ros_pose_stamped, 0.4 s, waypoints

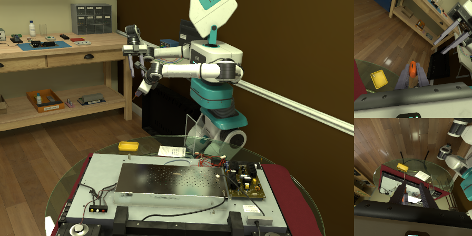R 480 -38 332, 0 57 -82, -100 -1 0, 46. L 514 121 295, 10 -76 -65, -59 -57 57, 23. Base. Camera 923 1664 888, -34 -84 -42, -94 35 6
right_pose: {position: {x: 0.4803, y: -0.0382, z: 0.3321}, orientation: {x: -0.677, y: 0.672, z: 0.212, w: 0.212}}
right_gripper: {position: 0.0455}
left_pose: {position: {x: 0.5136, y: 0.1212, z: 0.2954}, orientation: {x: 0.869, y: -0.261, z: 0.175, w: 0.383}}
left_gripper: {position: 0.0226}
base: {forward: 0.0000, left: 0.0000, turn_left: 0.000}

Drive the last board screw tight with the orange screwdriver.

right_pose: {position: {x: 0.4799, y: -0.0425, z: 0.3375}, orientation: {x: -0.677, y: 0.672, z: 0.213, w: 0.211}}
left_pose: {position: {x: 0.5347, y: 0.2009, z: 0.3136}, orientation: {x: 0.925, y: -0.056, z: 0.120, w: 0.357}}
left_gripper: {position: 0.0003}
